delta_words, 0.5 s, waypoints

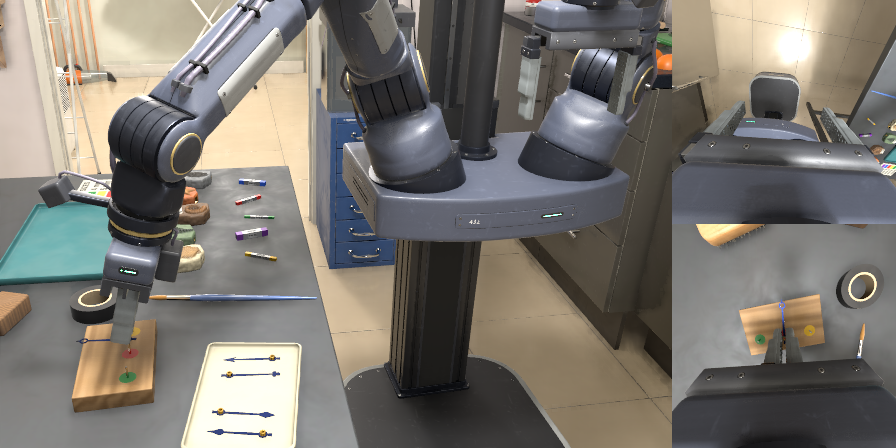R -228 430 608, -26 97 -3, -10 0 99, 5. L 291 230 798, 0 100 0, -98 0 -21, 110. Camera 484, 1 44 90, 100 -1 0

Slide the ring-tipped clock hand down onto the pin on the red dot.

R down 5 tipaway 0 open 1 L right 0 tipaway 0
